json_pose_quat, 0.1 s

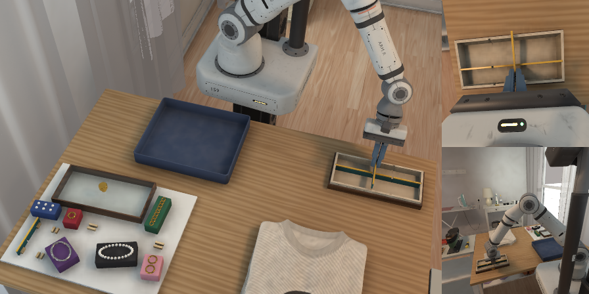R 290 507 49, 40 3 -92, 9 -100 1, 3. Base. Camera 1380 476 1248, -61 -25 -75, -38 92 0
{"arm": {"position": [0.290, 0.507, 0.049], "rotation": [0.006, -0.978, -0.047, -0.203], "gripper": 0.003}, "base": [0.000, 0.000, 0.000]}

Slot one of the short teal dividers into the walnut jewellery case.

{"arm": {"position": [0.289, 0.507, 0.047], "rotation": [0.005, -0.977, -0.046, -0.209], "gripper": 0.000}}
